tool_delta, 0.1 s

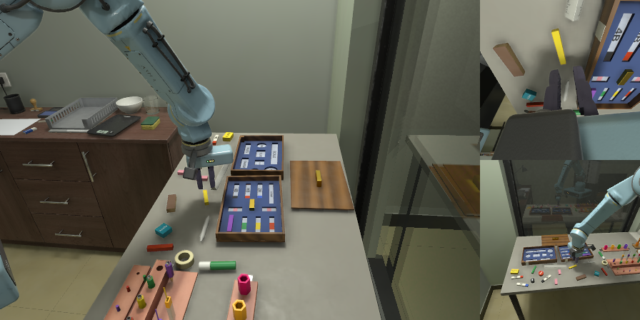R -116 428 641, 1 100 -1, 99 -1 16, 17. Camera 486, -3 50 87, 100 6 0

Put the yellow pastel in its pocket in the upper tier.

R513495503500500499500
